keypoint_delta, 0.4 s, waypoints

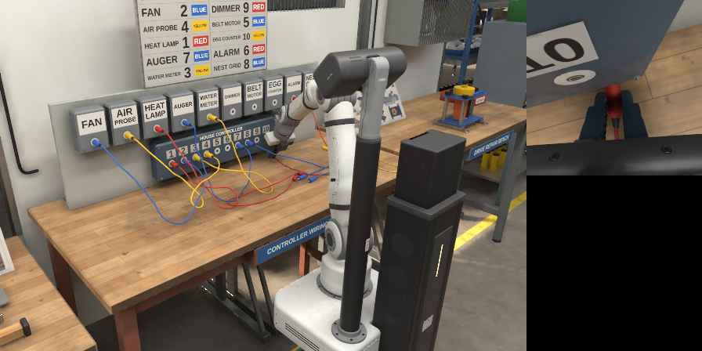R 36 644 1682, -28 83 48, 86 0 50, 15. Base. Camera 661, 0 40 92, 100 -1 0

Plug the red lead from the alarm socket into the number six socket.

R549377418508500502481500489 B500500500
